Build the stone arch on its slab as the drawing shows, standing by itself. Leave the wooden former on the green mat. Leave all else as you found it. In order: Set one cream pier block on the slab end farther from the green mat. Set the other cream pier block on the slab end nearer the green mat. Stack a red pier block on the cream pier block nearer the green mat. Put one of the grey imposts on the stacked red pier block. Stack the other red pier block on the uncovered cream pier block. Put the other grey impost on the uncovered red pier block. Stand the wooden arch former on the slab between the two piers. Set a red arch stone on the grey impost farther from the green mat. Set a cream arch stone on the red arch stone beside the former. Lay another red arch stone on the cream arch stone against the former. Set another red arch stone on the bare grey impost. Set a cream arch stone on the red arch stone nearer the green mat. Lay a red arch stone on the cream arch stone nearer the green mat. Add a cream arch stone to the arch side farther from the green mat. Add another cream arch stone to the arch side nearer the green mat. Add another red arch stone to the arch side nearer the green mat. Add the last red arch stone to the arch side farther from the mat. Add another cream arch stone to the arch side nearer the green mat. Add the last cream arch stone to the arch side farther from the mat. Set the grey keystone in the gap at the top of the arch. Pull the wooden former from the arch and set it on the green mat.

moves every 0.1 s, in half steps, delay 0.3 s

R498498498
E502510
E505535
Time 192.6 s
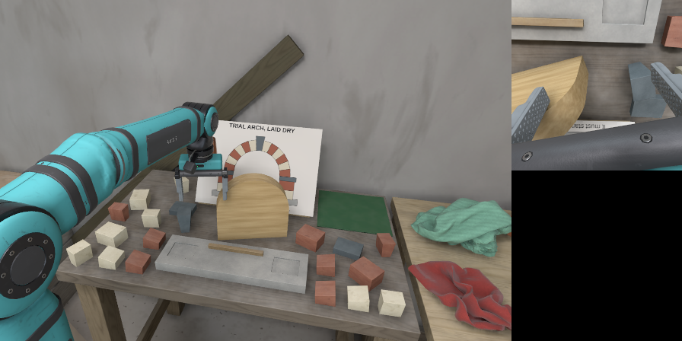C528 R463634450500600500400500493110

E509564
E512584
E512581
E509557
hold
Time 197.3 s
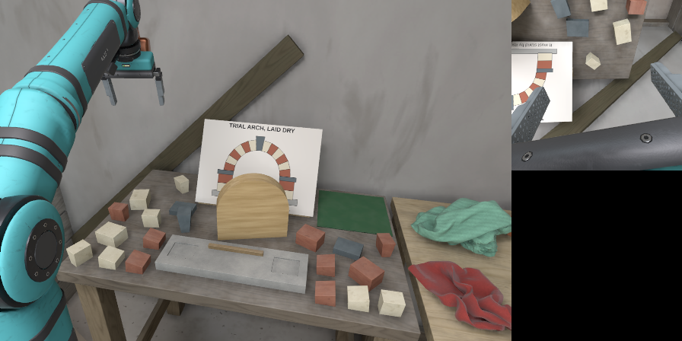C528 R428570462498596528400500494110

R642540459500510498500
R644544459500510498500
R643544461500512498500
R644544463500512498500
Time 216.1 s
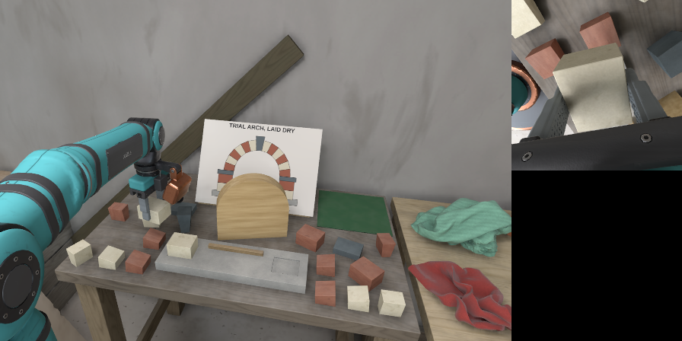C528 R435641444499600500538500593056

R645480464499498498500
R645486464499496498500
R646492462499494498500
R646500461499494498500
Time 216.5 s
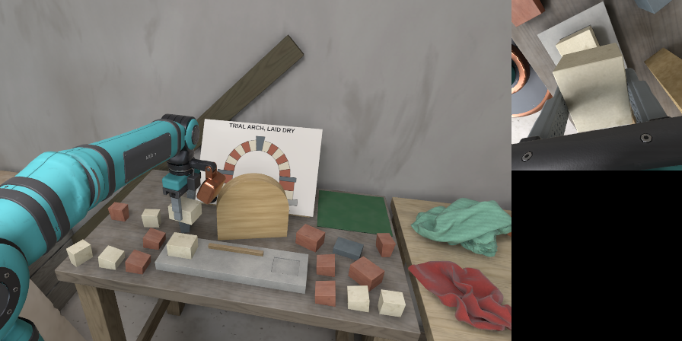C528 R458637438499600500536500593056

R645508460499492498500
R643518461499492498500
R643528460499490498500
R638538459499488498500
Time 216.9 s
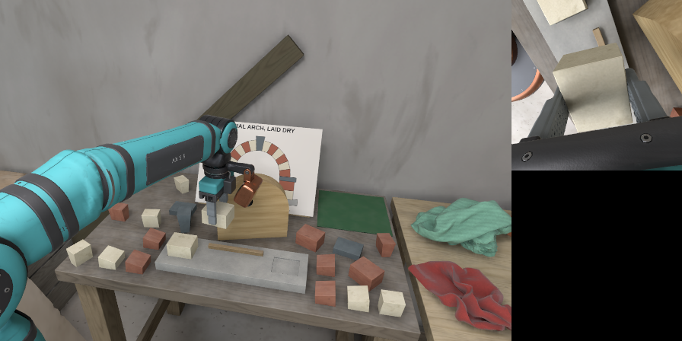C528 R481637433499600500533500594056

R634550460501486497500
R628564461499484498500
R613576466499484498500
R591588470499486498500
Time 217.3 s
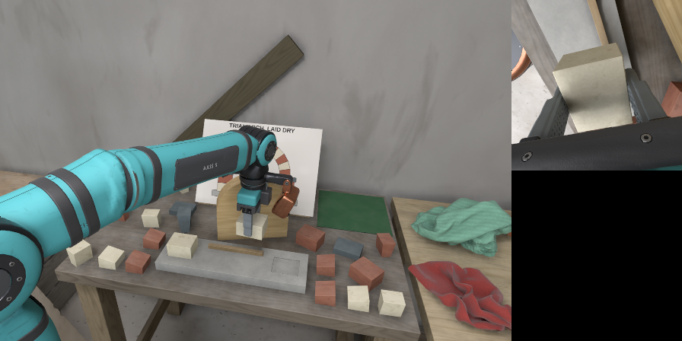C528 R503643427499600500527500596056

R563584479
R536570486
R517544492
R505522495500498498500
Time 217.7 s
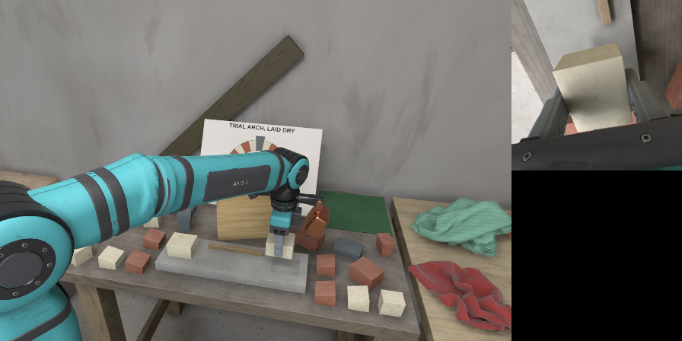C528 R519656422499600500520500598056

hold
hold
hold
R498504498
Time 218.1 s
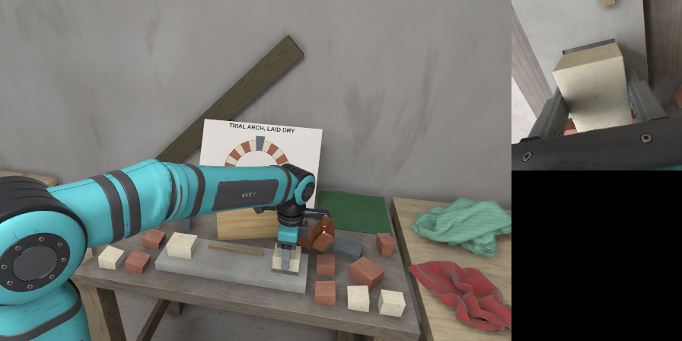C528 R521662421500600500519500598056

R498512498
R498514498
R498512498
R498508498
hold
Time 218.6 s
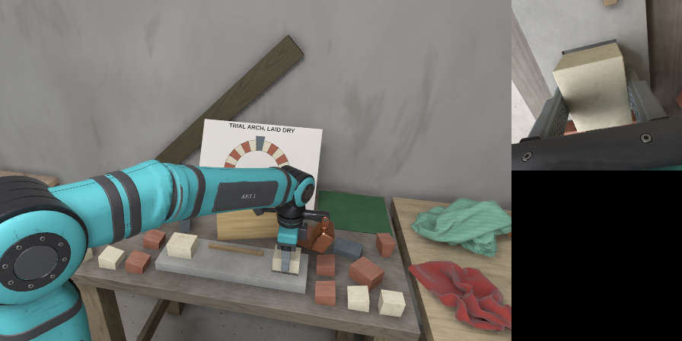C528 R521664421500600500519500598056

hold
hold
R498496498
R498488498
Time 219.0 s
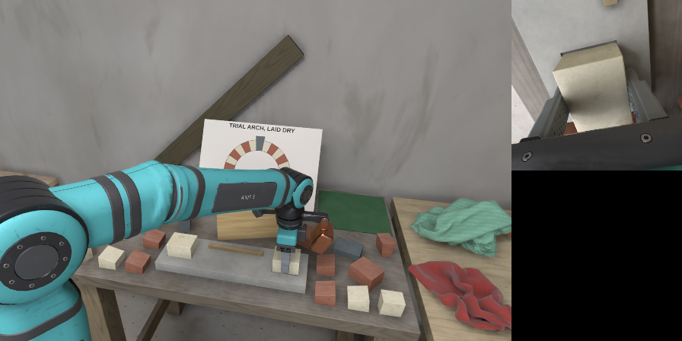C528 R521665421501600499519500598056

hold
hold
R498496498
R498502498
R498506498
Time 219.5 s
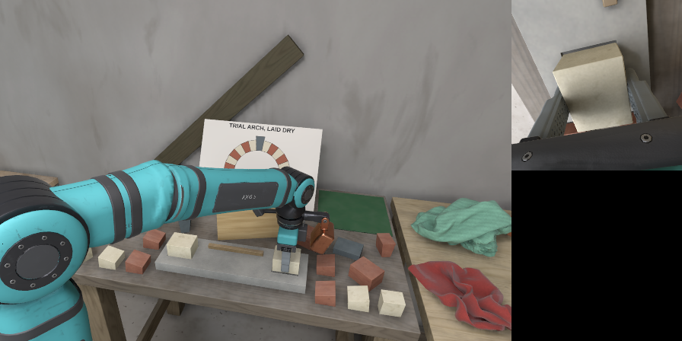C528 R521664421500600500519500598056

R498506498
hold
R498506498
hold
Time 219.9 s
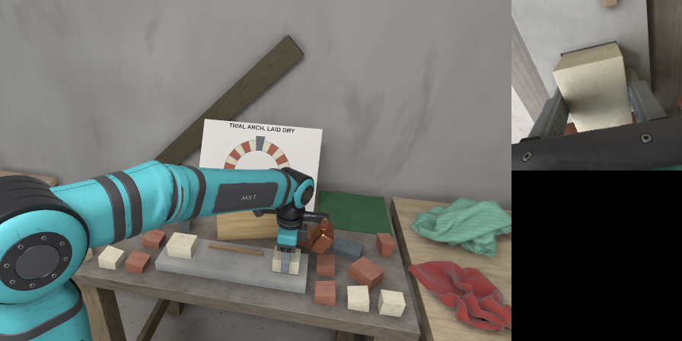C528 R521664421500600500519500598056

hold
R498496498
R497488496
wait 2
R500496498
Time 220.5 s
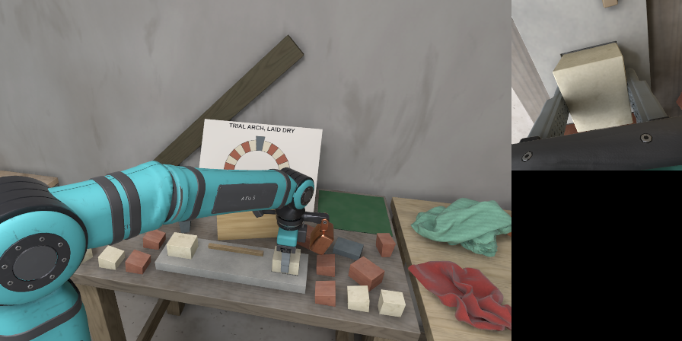C528 R521664421500600501519499598056

R500502498
R500506498
R498506498
R498504498
